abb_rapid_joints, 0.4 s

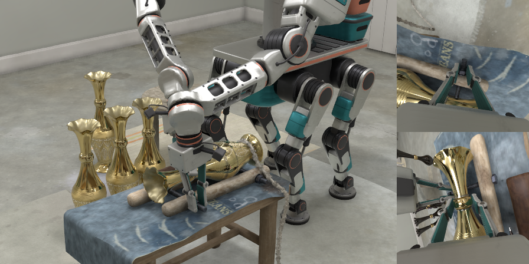R joints 92 -10 -111 50 49 -25 -71, 652 210 370, 34 55 -77, -3 -81 -59, 49. L joints 73 7 -17 45 50 -103 -51, 690 298 330, -14 -1 -99, 99 0 -14, 21. Torso joints 66. Camera 1667 1411 1152, -61 -69 -39, -75 66 0
T_ROB_R: MoveAbsJ [92.0,-10.5,-111.2,49.7,49.0,-25.0,-71.3], vmax, fine, tool0;
T_ROB_R: g_MoveTo 49.4;
T_ROB_L: MoveAbsJ [72.7,7.4,-16.5,44.5,49.6,-103.5,-51.4], vmax, fine, tool0;
T_ROB_L: g_MoveTo 21.0;
Set_torso [66.4];

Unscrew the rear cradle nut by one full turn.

T_ROB_R: MoveAbsJ [92.5,-10.3,-111.3,50.3,49.6,-25.3,-71.5], vmax, fine, tool0;
T_ROB_R: g_MoveTo 35.8;
T_ROB_L: MoveAbsJ [81.8,4.8,-18.0,26.9,48.4,-99.9,-55.2], vmax, fine, tool0;
T_ROB_L: g_MoveTo 36.0;
